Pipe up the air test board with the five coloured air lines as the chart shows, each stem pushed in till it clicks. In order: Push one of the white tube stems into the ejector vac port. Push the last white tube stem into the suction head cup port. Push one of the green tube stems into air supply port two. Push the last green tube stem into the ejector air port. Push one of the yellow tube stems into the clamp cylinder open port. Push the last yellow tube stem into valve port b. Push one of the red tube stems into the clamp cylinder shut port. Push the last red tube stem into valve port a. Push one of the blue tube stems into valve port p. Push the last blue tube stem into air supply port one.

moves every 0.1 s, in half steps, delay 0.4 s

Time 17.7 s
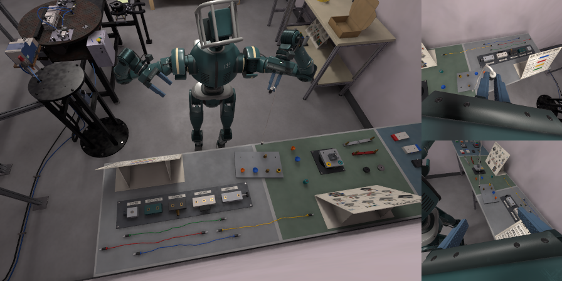C561 R452688419576558470487468406110e378715470 L569672407475571434406499535012e630691459

hold
hold
hold
hold
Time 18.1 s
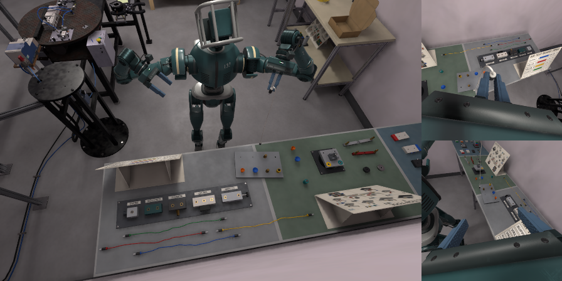C561 R452688419576558470487468406110e378715470 L569672407475571434406499535012e630691459

hold
hold
hold
hold
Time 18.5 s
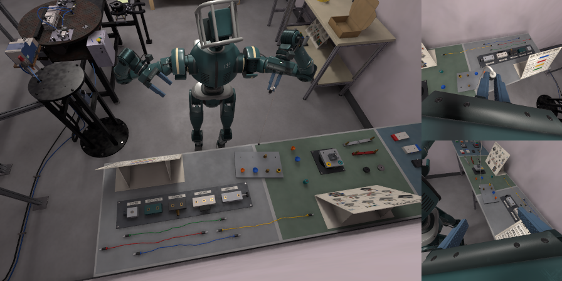C561 R452688419576558470487468406110e378715470 L569672407475571434406499535012e630691459

hold
hold
hold
hold
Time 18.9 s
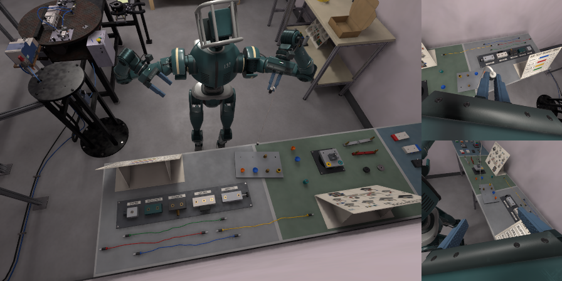C561 R452688419576558470487468406110e378715470 L569672407475571434406499535012e630691459

hold
hold
hold
hold
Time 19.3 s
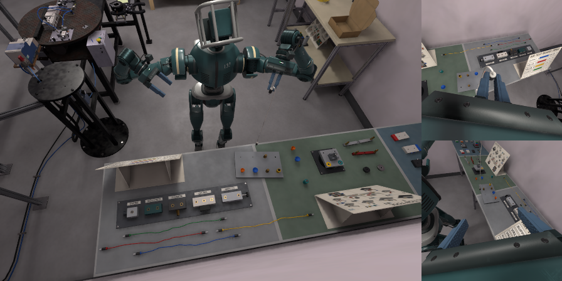C561 R452688419576558470487468406110e378715470 L569672407475571434406499535012e630691459

hold
hold
hold
hold
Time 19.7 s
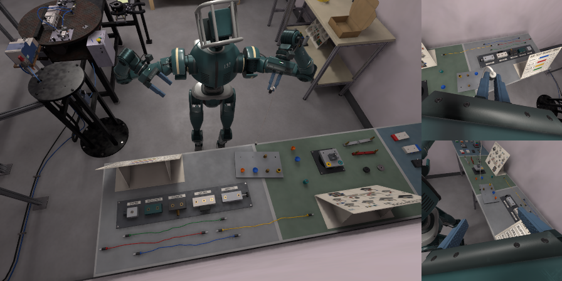C561 R452688419576558470487468406110e378715470 L569672407475571434406499535012e630691459

hold
hold
B504499496
B514497485
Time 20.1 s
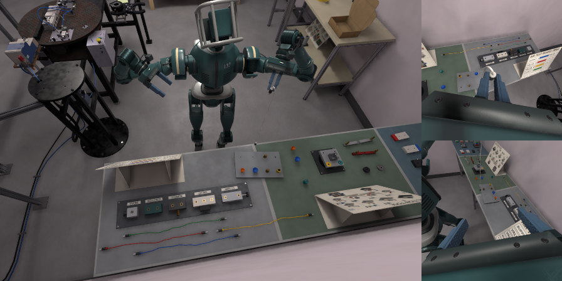C561 R452688419576558470487468406110e378715470 L569672407475571434406499535012e630691459

B527495470
B540492455
B550489444
B557487438
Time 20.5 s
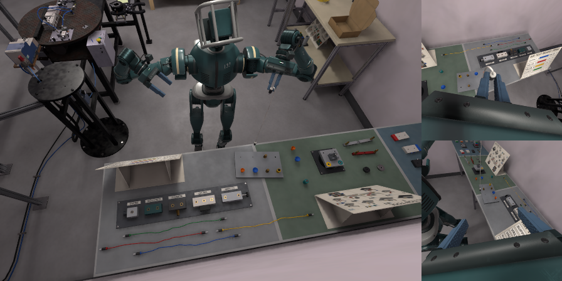C561 R451688419576558469487468406110e378715470 L569672407475571434406499535012e629691458

B560486434
B558487435
B555487438
B548489447
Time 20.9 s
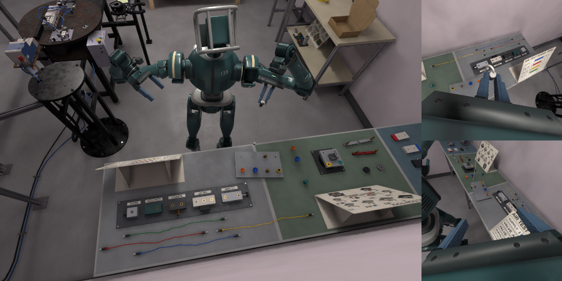C561 R439688411571558460475468409110e372715471 L553673384467571438412499547012e620691428

L500498504498500500500 B538492457
B526495470
B513497485
hold
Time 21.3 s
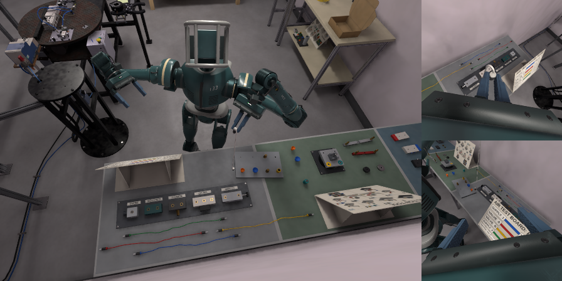C561 R415688401562558447458468415110e362715472 L523673352455571446423499563012e597691382

hold
hold
hold
hold
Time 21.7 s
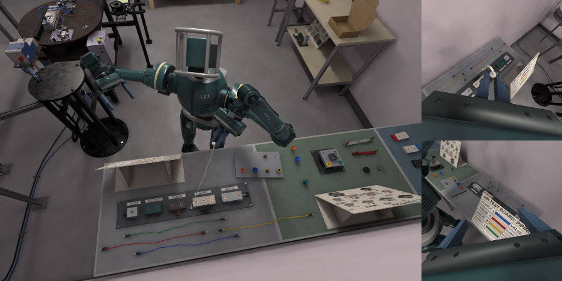C561 R403688397557558441450468420110e358715474 L505673338450571450429500570012e582691361

hold
hold
hold
hold
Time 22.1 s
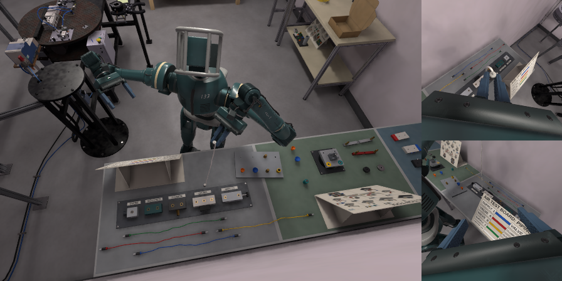C561 R404688398557558441450468420110e358715474 L506672339450571450429500570012e583691362

hold
hold
L506520523
L513540547
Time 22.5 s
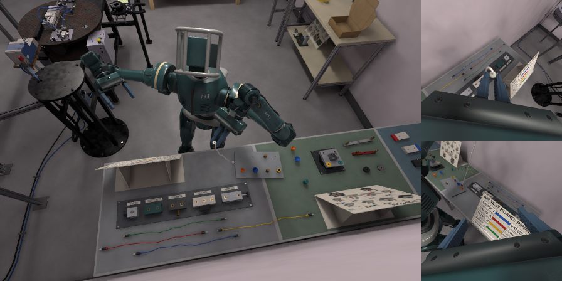C561 R404688398557558441450468420110e358715474 L506672339450571450429500570012e583691362

L516550563
L512554563
L493560547502502500500
L470562525
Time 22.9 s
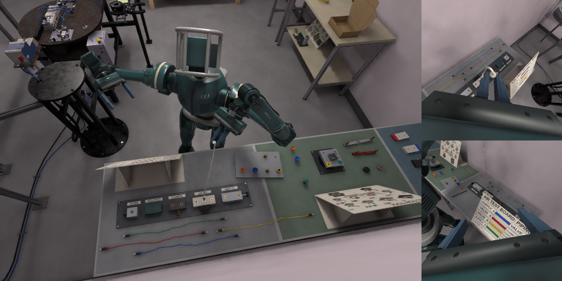C561 R404688398557558441450468420110e358715474 L506674341450571450429500570012e584691362

L453552497500504500500
L443540474500504500500
L429542457500504500500
L416550446500504500500
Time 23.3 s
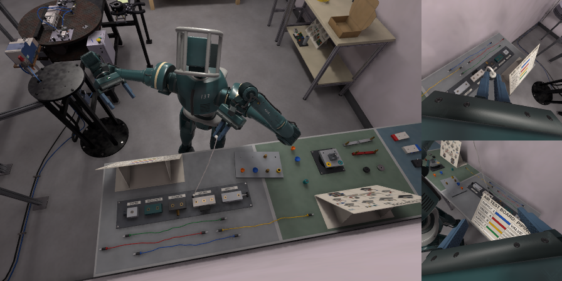C561 R404688398557558441450468420110e358715474 L507688354450570450429500571012e590697365

L412560445500506500500
L410566443498506500500e444528467
L412570445498504500500e447528471
L414572446498504500500
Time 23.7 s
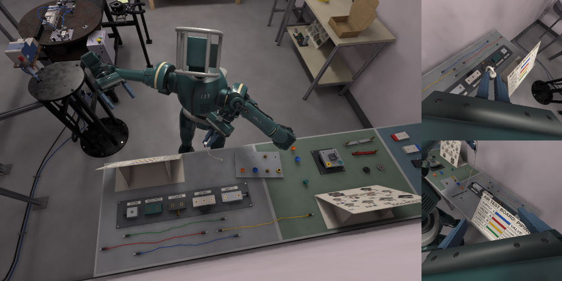C561 R404688398557558441450468420110e358715474 L493698348449571451431500573012e581701358

L416576446498506500500
L418578446
L418582448500504500500
L421582450500504500500
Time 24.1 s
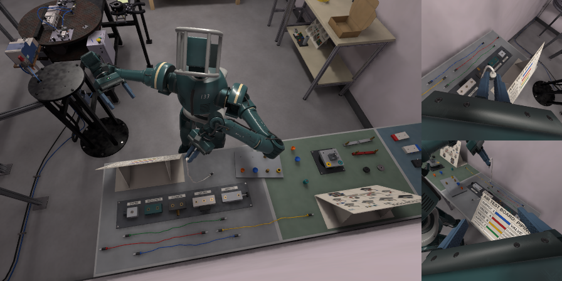C561 R404688398557558441450468420110e358715474 L476710337447571453434500575012e572705353

L423584450498504500500
L424586449498504500500e443536496
L425590451498504502500e438534498
L425592451498504502500
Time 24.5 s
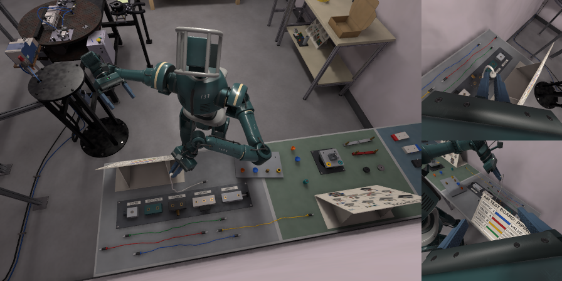C561 R404688398557558441450468420110e358715474 L458727326446571456437500577012e559714348

L429592453500504500500
L431592455500504500500
L433594457498504500500
L437592458498504500500
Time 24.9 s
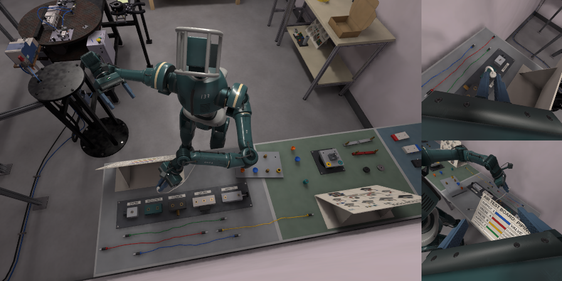C561 R404688398557558441450468420110e358715474 L439749315444571457440500580012e542725348

L450576465
L463558474498502500500
L480532486
hold
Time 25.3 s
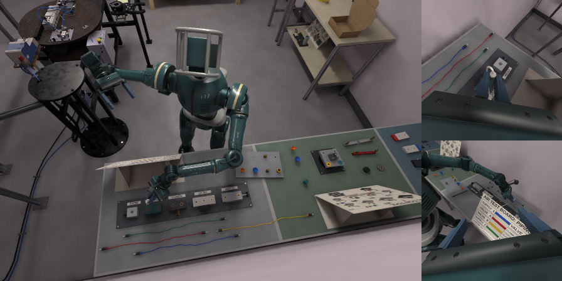C561 R404688398557558441450468420110e358715474 L425767307442571459442500581012e529731350

hold
hold
hold
hold
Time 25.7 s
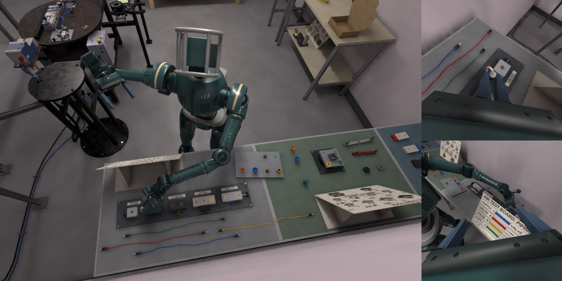C561 R404688398557558441450468420110e358715474 L417780301442571460444500583012e517736354

hold
L502518504
L503536508
L503546514e504516504
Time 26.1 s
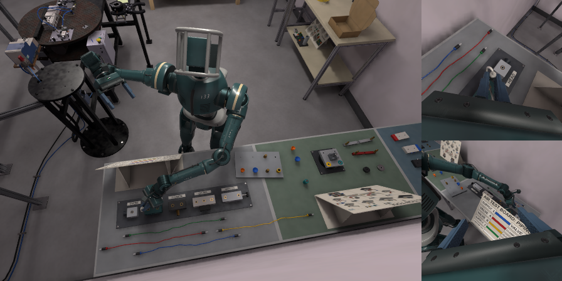C561 R404688398557558441450468420110e358715474 L417780301442571460444500583012e518736354

L505542514
L505536508
L502530504
L500518502
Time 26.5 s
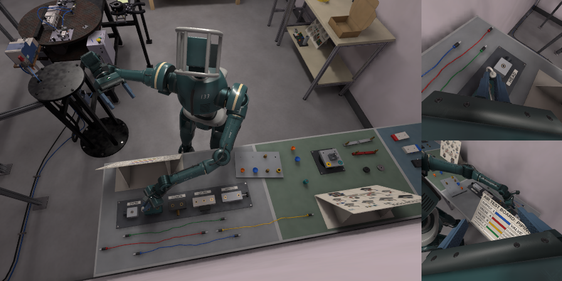C561 R404688398557558441450468420110e358715474 L417784302442570460443500582012e518738355

hold
hold
hold
L519476506
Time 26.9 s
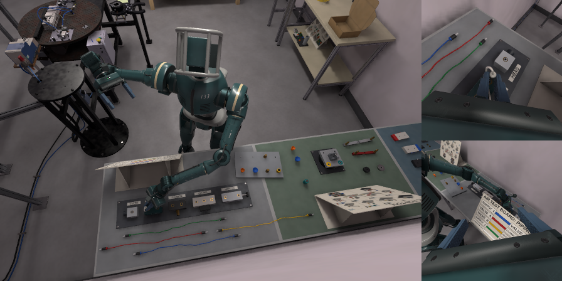C561 R404688398557558441450468420110e358715474 L418792304441570460443500582012e518741356

L537452510
L550438513
L550436519502502500500
L557426526502502498500
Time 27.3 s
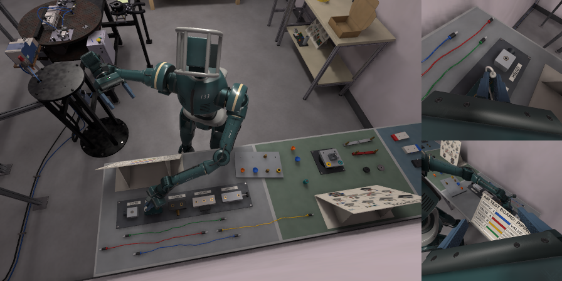C561 R404688398557558441450468420110e358715474 L418792304442571460444500583012e518741356

L564418532502502498500e575462482
L566414538504504498500e575458486
L565416544504506496500e569458491
L565416546504504496500e566458495
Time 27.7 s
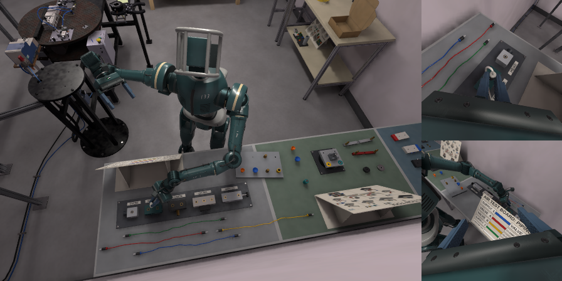C561 R404688398557558441450468420110e358715474 L429778308442571460444500583012e532738352

L567416543504504496500e562458500
L567414545504506496500e563458504
L565418548e555458506
L565424550504504496500
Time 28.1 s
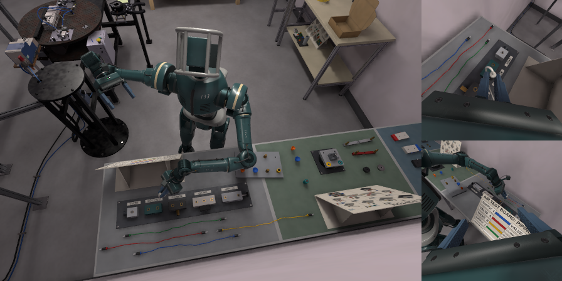C561 R404688398557558441450468420110e358715474 L443760316442573463446501584012e548730349

L566428552504506496500
L564430556504506496500
L564432560504504496500
L562436560502504496500
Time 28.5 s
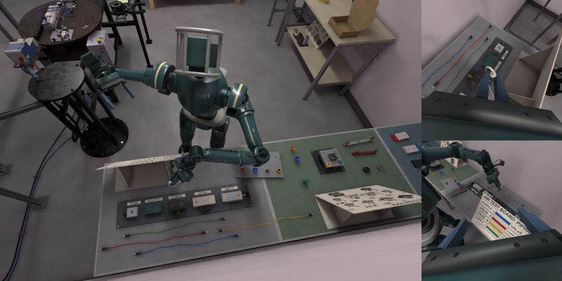C561 R404688398557558441450468420110e358715474 L458743326443575465449500586012e561721349

L562436560502506496500
L564436560504506496500
L564438560504504496500
L562444552504504496500e541470526
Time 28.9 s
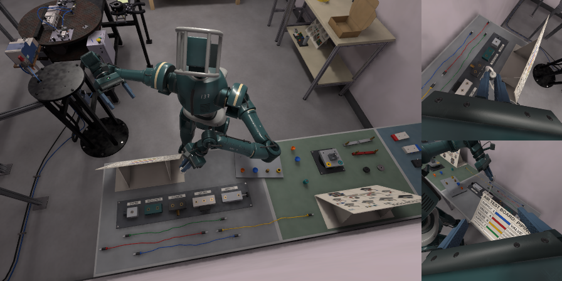C561 R404688398557558441450468420110e358715474 L472728338444577469451500587012e572713353

L556450541504504498500e539474528
L549458529502504498500
L546466521502504498500
L544472516
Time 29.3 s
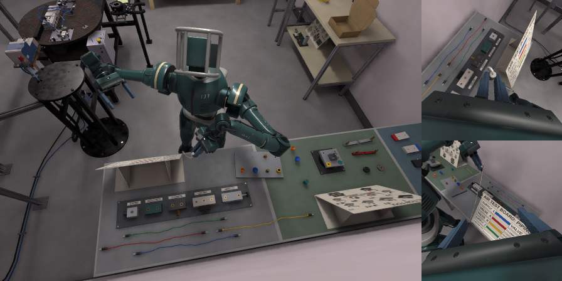C561 R404688398557558441450468420110e358715474 L486715350446579471454501589012e581707358

L543470512502502498500
L545470509
L543472508502502498500
L537474504
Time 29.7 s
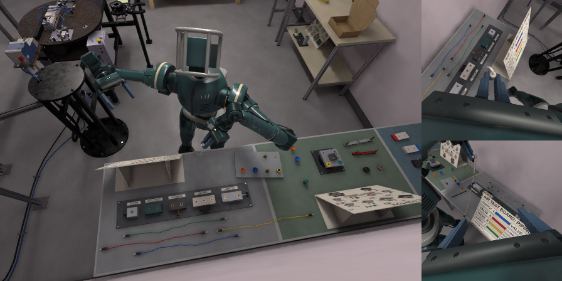C561 R404688398557558441450468420110e358715474 L497706356446580474457500590012e589703363

L532476501500502498500
L524478500
L518482498
L514484497
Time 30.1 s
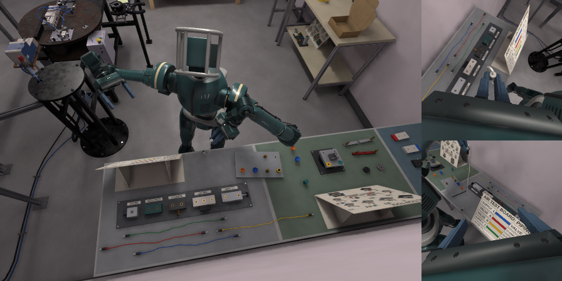C561 R404688398557558441450468420110e358715474 L506700358447581476458500591012e594702368

L514484497
L514482497
L512484497
L506490497
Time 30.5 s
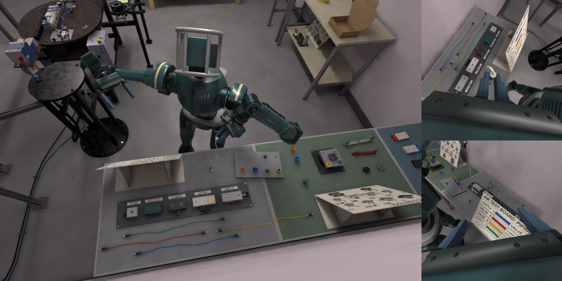C561 R404688398557558441450468420110e358715474 L511696357448582476458500591012e596701370

hold
hold
hold
L472516501
